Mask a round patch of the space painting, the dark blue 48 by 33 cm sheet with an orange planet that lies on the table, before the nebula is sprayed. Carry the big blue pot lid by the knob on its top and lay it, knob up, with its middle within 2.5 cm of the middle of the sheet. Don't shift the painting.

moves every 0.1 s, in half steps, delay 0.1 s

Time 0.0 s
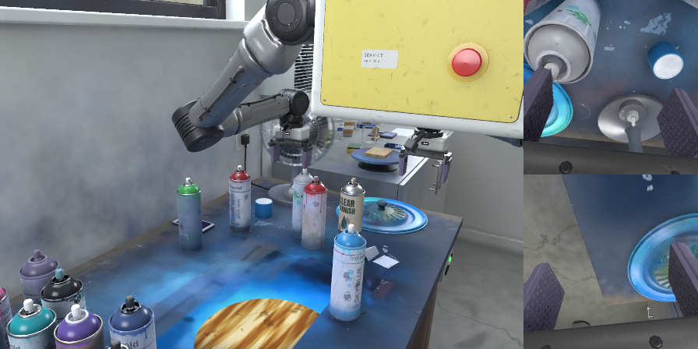C518 R608590515500600500415500553094e661549452 L524593554500600500415500553094e464554498

hold
R500482500 L500478500
R500454500 L500444500e489476517
R500434502 L500420502e477450533
R500430502e513468518 L500414502e469430542
R500448500e514468516 L500438500e477442531
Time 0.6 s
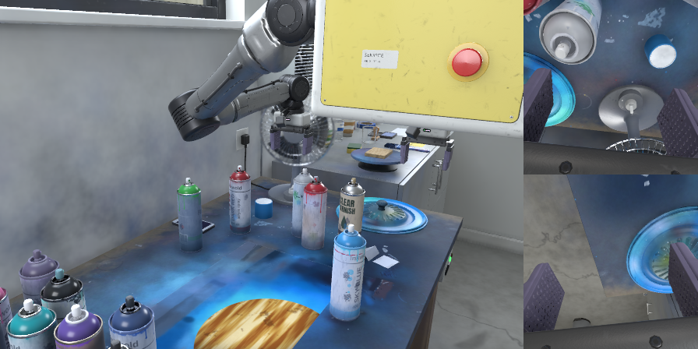C518 R608580515500600500415500553094e662546454 L524581554500600500415500553094e462548502

R502476500 L500472500
hold
hold
hold
hold
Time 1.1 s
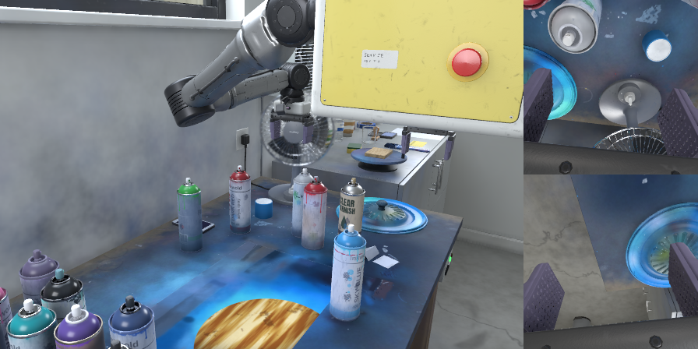C518 R609575515500600500415500553094e664542456 L524575554500600500415500553094e459541506

hold
B500500501
B500500505
B500501514
B500502524
B500502534
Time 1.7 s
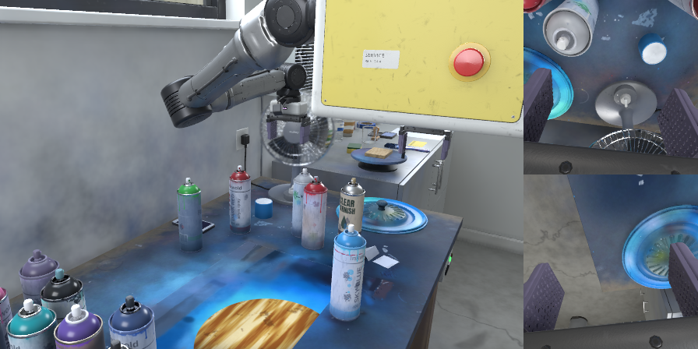C518 R606575516500600500414500551094e663542458 L520575553500600500414500551094e457541504

R498500500 B500503543
B500503550
B501504557
B501504564
B500505570
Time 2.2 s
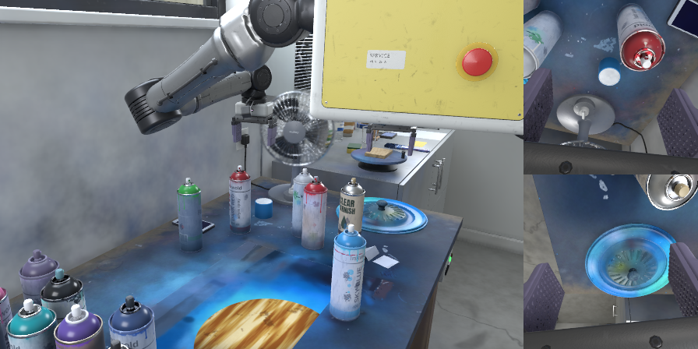C518 R584575523500600500406500534094e652542475 L493575543500600500406500534094e442541486

B501505575
B502505578
B502505580
B502505581
B503505581
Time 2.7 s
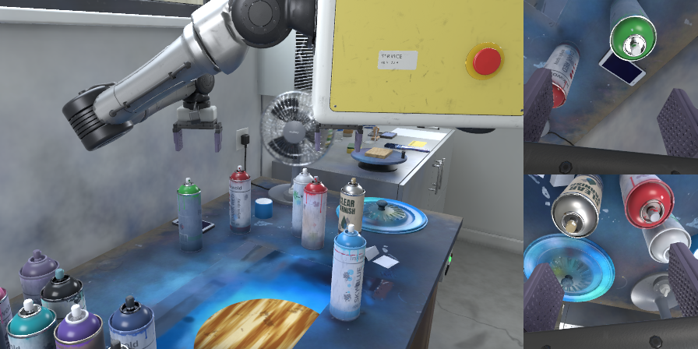C518 R549575527500600500400500506094e629542499 L457575520500600500400500506094e424541450

B503505580
B503505577
B503504574
B503504570
B503503564
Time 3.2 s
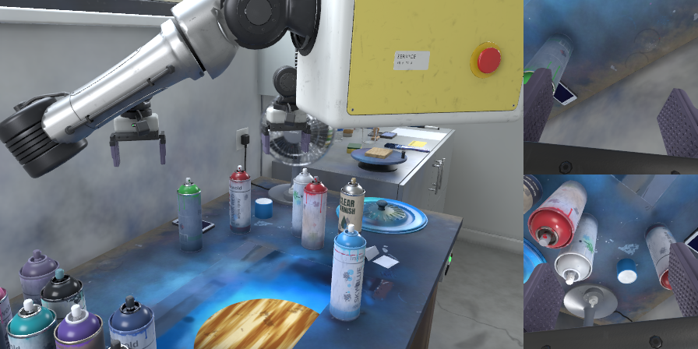C518 R515575521500600500403500477094e599542517 L428575487500600500403500477094e417541411

B503502557
B502502549
B502502542
B502501533
B502501523
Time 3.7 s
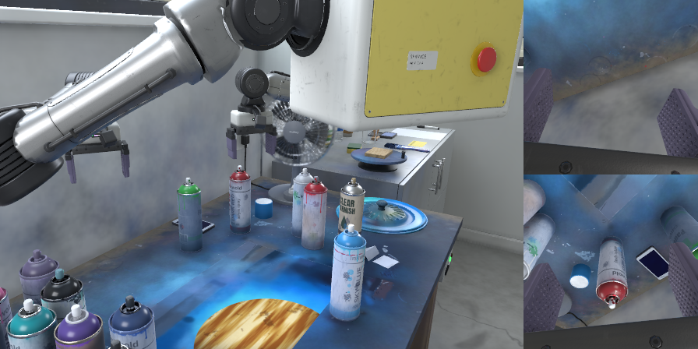C518 R494575511500600500409500458094e575542525 L415575462500600500409500459094e419541383

B501501513
hold
hold
hold
hold
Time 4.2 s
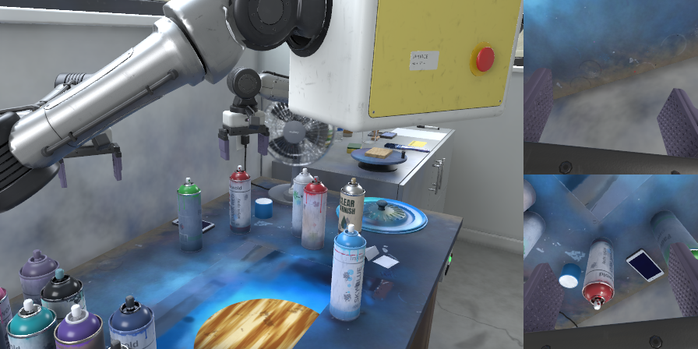C518 R491575510500600500410500455094e570542526 L414575458500600500410500456094e420541377

hold
R524502514500500500472
R550502530
R576504545
R589504553
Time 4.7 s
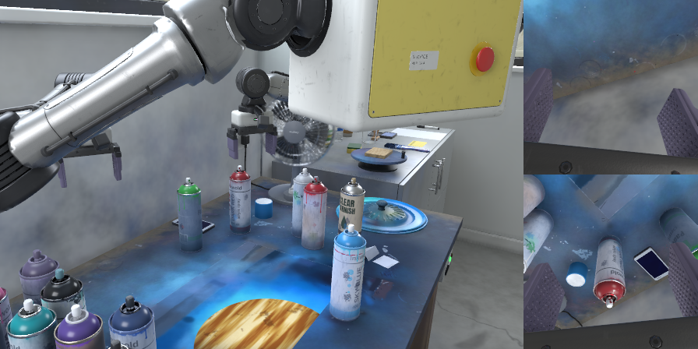C518 R498576514500600500411500455094e576542528 L414575458500600500410500456094e420541377

R596506558502502500500
R596506558
R594506558e601484516
R594506558
R598508558
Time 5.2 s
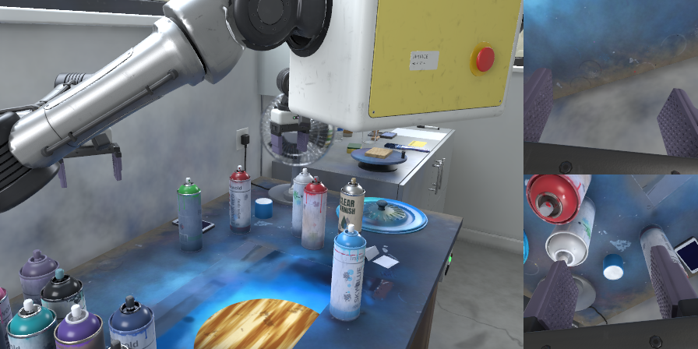C518 R524577530499600501410500456066e602541533 L414575458500600500410500456094e420541377

R596510556502500500500
R596512558
R594514558
R596516558
R596520558
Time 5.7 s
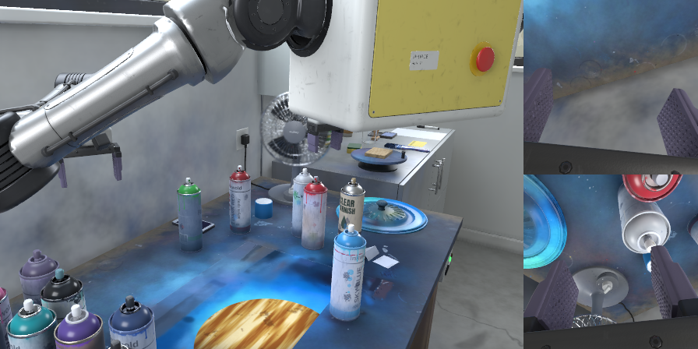C518 R550580545499600502410500456066e629536532 L414575458500600500410500456094e420541377

R594522556502502500500e574470481
R594526556
R592530555
R590536555
R587542552502500500500
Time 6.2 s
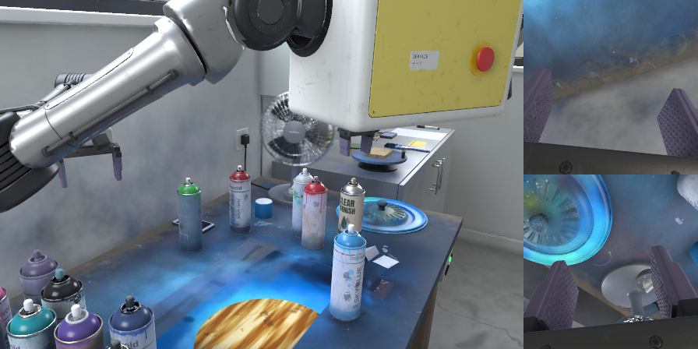C518 R575587561499600502410500457066e648529527 L414575458500600500410500456094e420541377

R587550552
R584560548
R576566545
R567578539502502500500
R555588533
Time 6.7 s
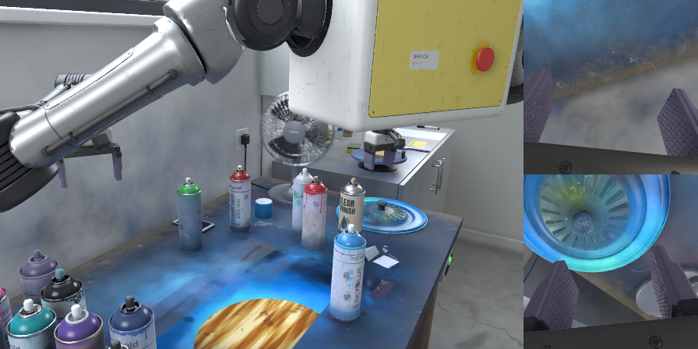C518 R597603574498600503410500457066e656529522 L414575458500600500410500456094e420541377

R539590524
R524586516e471532502
R511572508
R504554503502500498500
R500530500
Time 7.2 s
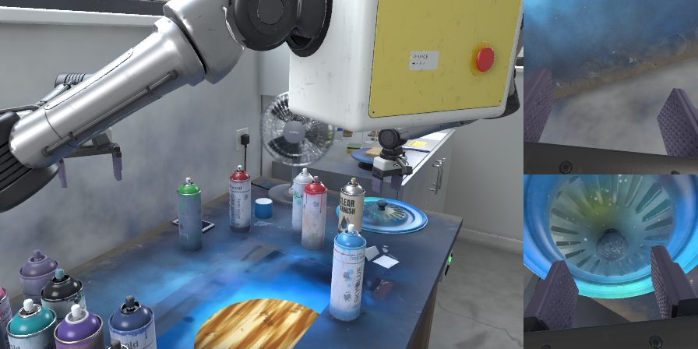C518 R606625579498600504410500457066e650537521 L414575458500600500410500456094e420541377

R500510500502500500500
hold
hold
R492518509
R489536518
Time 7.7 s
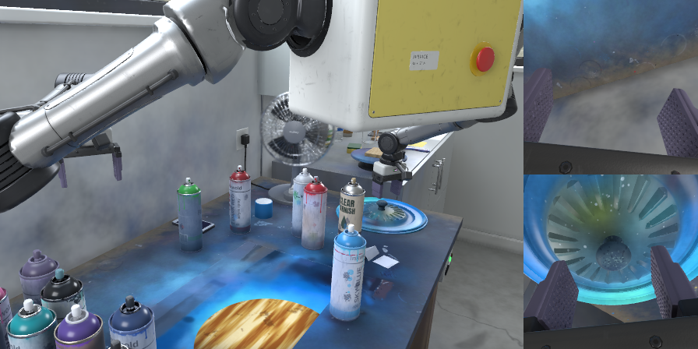C518 R606628579498600505410500457066e649539521 L414575458500600500410500456094e420541377

R489544517
R494544509
R499536504
R500524502
R500512500
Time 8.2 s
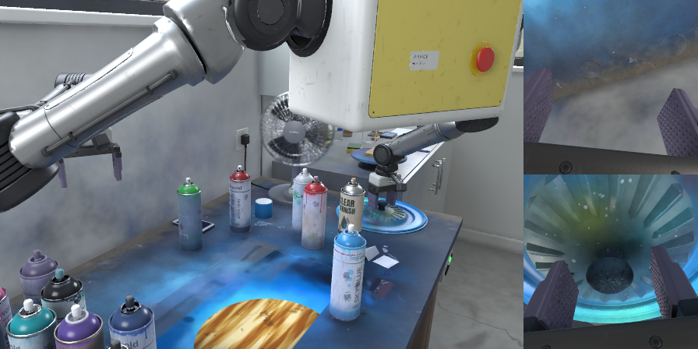C518 R604638582498600505410500457066e639546522 L414575458500600500410500456094e420541377

hold
hold
hold
R500500500500500500463
hold
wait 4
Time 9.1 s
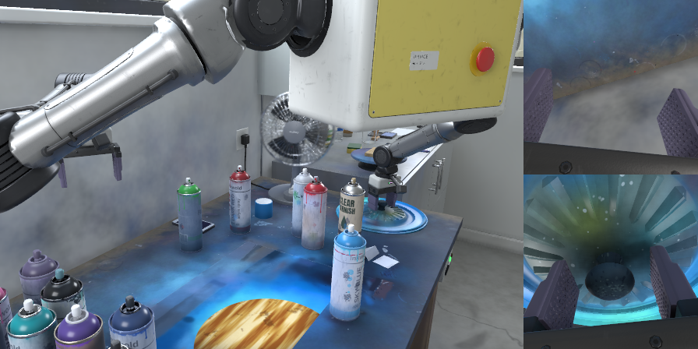C518 R604639582498600505410500457060e638547521 L414575458500600500410500456094e420541377

hold
hold
hold
hold
R500492500
R502478498
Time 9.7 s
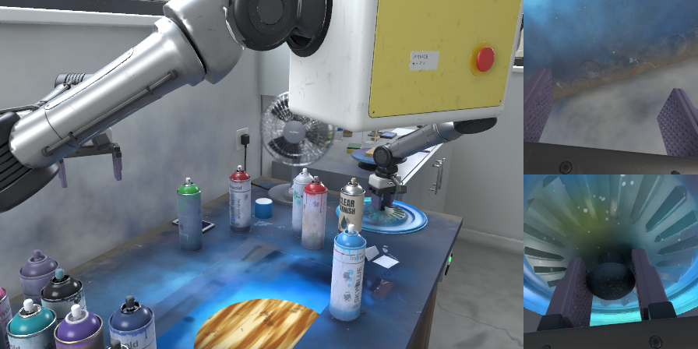C518 R604639582498600505410500457037e638547521 L414575458500600500410500456094e420541377

R506458499
R511440498
R509446497
R505472497
hold
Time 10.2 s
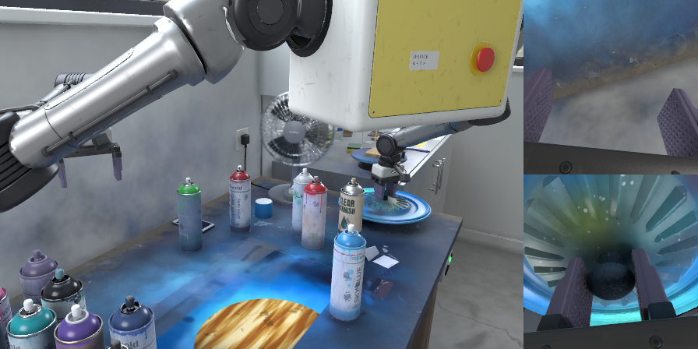C518 R606629581498600505410501457037e646541521 L414575458500600500410500456094e420541377

hold
hold
R500472502500498500500
R500442502500496500500
R498412502500494500500e538450506
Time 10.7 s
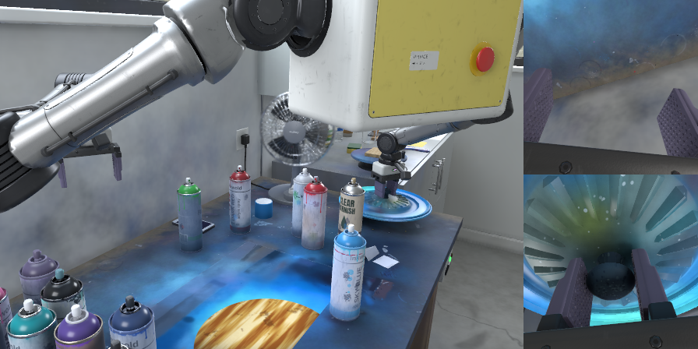C518 R605626581498600505410500457037e647539521 L413575458500600500410500456094e420541377

R495396495500494500500
R488390486500494500500
R479394476498494500500
R469400467498494500500
R460404459500494502500
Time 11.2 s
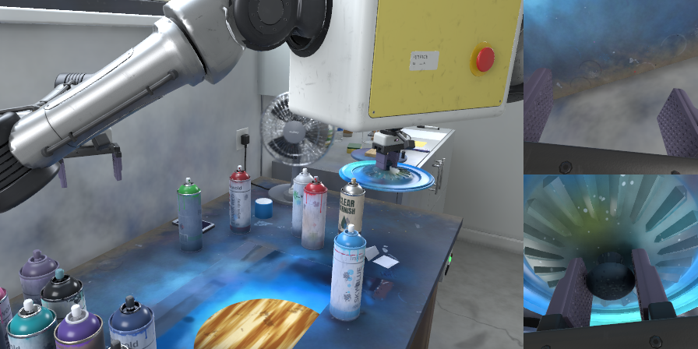C518 R603600578498600505412501452037e658526521 L414575458500600500410500456094e420541377

R452416448500492502500
R443426438500492500500
R434440431500494500500
R431450426500494500500
R429462424498492500500e477504517
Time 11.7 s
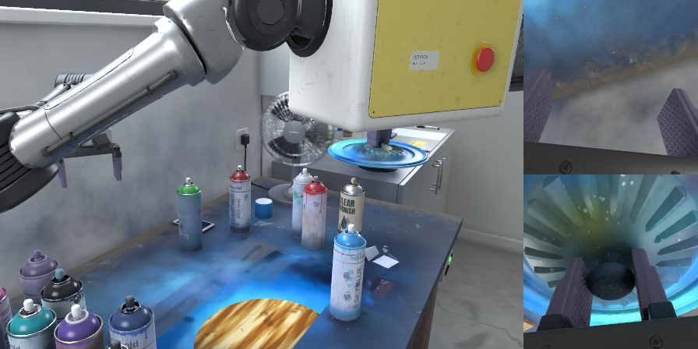C518 R589579563498600505415501447037e661521521 L414575458500600500410500456094e420541377

R425470421498492502500e471510520
R424480419500492502500e460518522
R424486417500492500500
R424492417498494500500
R424496419498494500500
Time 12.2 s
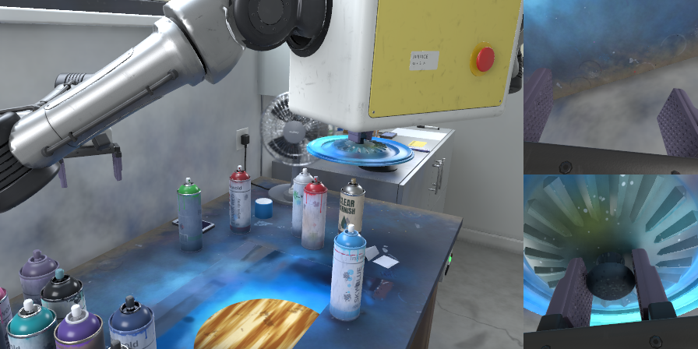C518 R570572542498600505419501441037e652525526 L414575458500600500410500456094e420541377

R424498417500492500500
R424498417500492502500
R426498417500492502500
R426498419500492500500
R424498419498492500500e398522516
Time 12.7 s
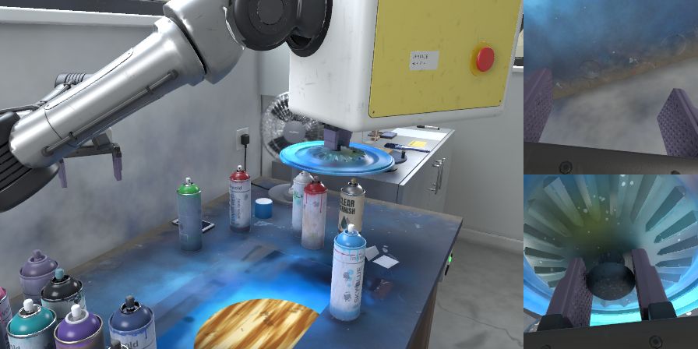C518 R550572519497600505423501436037e631536531 L414575458500600500410500456094e420541377

R424498419498492502500e394502519
R426498419500494502500e390490519
R426498419500494500500e382484514
R426498419498492500500e380486503
R424498419498492500500e379484495
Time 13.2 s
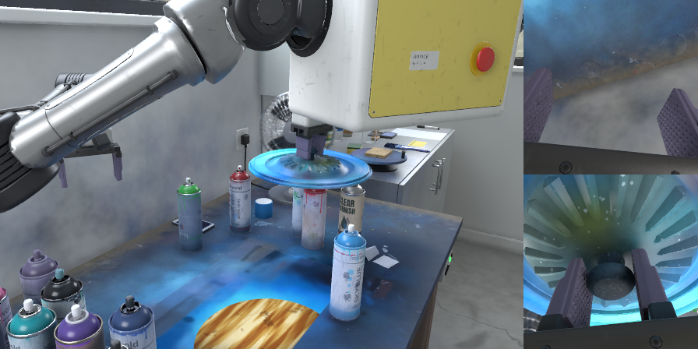C518 R529572497497600504427501432037e601537535 L414575458500600500410500456094e420541377

R426502417500492500500e381486485
R428508420500492502500e390500468
R428520420500494502500e402516456
R431532422500494500500
R436548431500492500500
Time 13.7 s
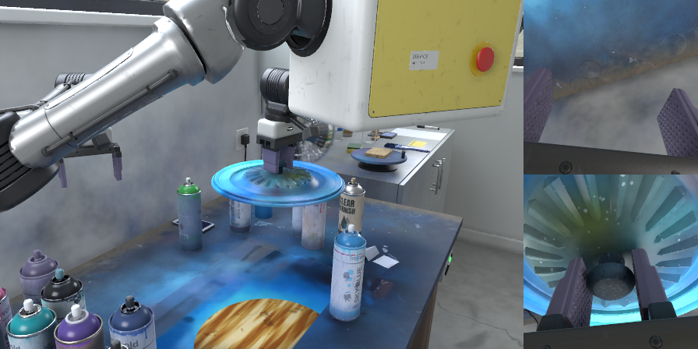C518 R509574475497600504432501427037e570537529 L414575458500600500410500456094e420541377

R443564438498492502500
R457582453498494502500
R469596465500494500500
R483604481500494500500
R493606493500494500500
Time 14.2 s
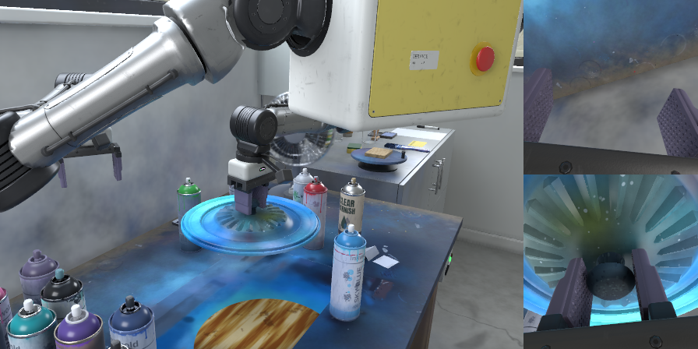C518 R496594460497600504437501423037e557547514 L414575458500600500410500456094e420541377

R500610500500492500500
R502608500500492500500
R502598502500494500500
R502588502500496502500
R504572503
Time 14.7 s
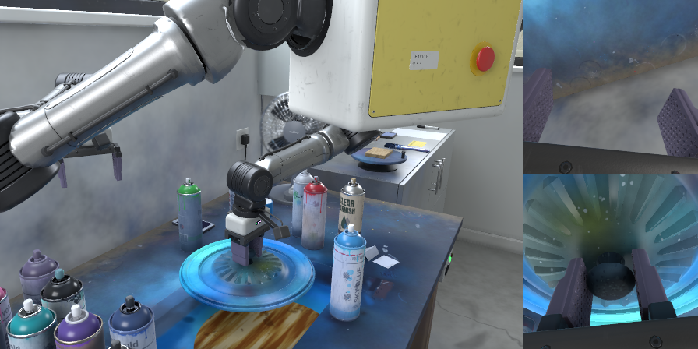C518 R494622458497600503442501419037e559557505 L414575458500600500410500456094e420541377

R504556503500498500500
R502538502
R500524502
R502514500
R502508500
